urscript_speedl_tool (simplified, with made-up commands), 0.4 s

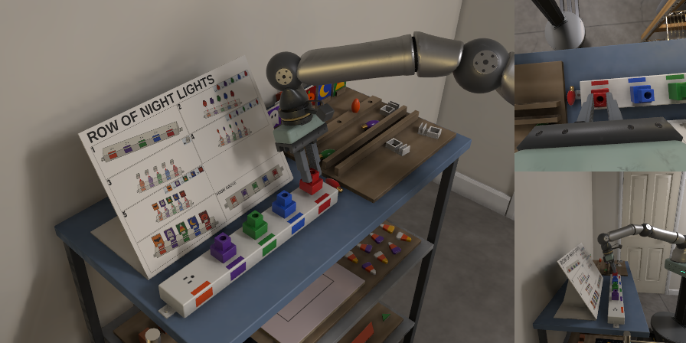R 110 757 989, 25 94 -24, -69 0 -73, 21. Base. Camera 1703, 0 61 80, 100 0 0

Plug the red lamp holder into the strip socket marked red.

speedl(in_tool([-0.012, 0.000, 0.033, 0.00, 0.00, 0.00]), a=5)
rq_move(224)
set_base([0.000, 0.000, 0.000])
